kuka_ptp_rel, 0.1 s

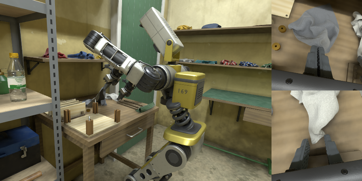R joints 78 42 -95 110 -143 71 80, 529 -144 828, 64 0 -76, 0 -100 0, 30. L joints 123 20 -120 115 -114 65 104, 492 55 954, 67 1 -74, 1 -100 0, 2. Torso joints 332. Base. Camera -298 791 1182, 57 -79 -22, -80 -59 6

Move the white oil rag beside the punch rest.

R: PTP_REL {A1 0.94, A2 0.90, A3 0.68, A4 1.85, A5 1.18, A6 1.16, A7 -0.37}
L: GRIP(0.0)
